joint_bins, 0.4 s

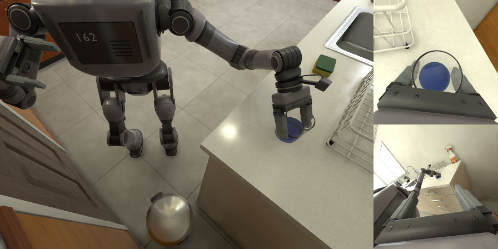R joints 28 28 2 142 -84 71 11, 315 -93 1122, 21 98 -7, 92 -22 -32, 94. L joints -2 55 36 108 -133 85 13, 429 590 957, 65 26 -71, 36 -93 -1, 82. Torso joints 319. Camera 700 244 1427, -54 3 -84, 4 100 1

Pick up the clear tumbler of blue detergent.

127 128 124 126 125 128 126 146 130 130 130 129 133 131 127 195 128
